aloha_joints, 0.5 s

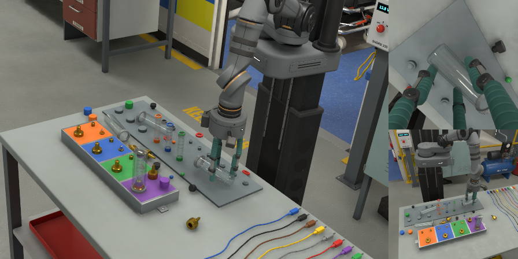R joints -83 53 56 105 -9 23 99, 397 327 42, -1 -2 -100, 95 30 -2, 52. Torso joints 858. Base. Camera 1232 1496 990, -46 -74 -50, -87 48 9
[-1.444, 0.934, 0.978, 1.838, -0.150, 0.400, 1.720, 0.41, 0.858, 0.000, 0.000, 0.000]

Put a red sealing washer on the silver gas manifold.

[-1.462, 0.959, 0.993, 1.831, -0.148, 0.386, 1.719, 0.37, 0.859, 0.000, 0.000, 0.000]
